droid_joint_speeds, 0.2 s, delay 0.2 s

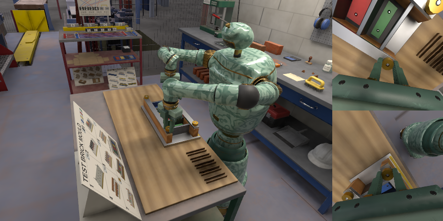R joints 100 45 -77 125 -128 125 148, 412 -169 966, 0 0 -100, -93 36 0, 27. L joints 123 29 -112 88 -100 95 -133, 556 154 966, 0 0 -100, -37 93 0, 27. Torso joints 245. Base. Camera 898 853 1564, -35 -76 -54, -92 39 5

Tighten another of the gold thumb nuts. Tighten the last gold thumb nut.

[-0.02, 0.01, 0.02, 0.00, 0.00, 0.00, 0.04, 0.84, 0.00, -0.01, -0.01, -0.01, -0.01, 0.01, -0.04, 0.84, 0.000, 0.000, 0.000, 0.00]
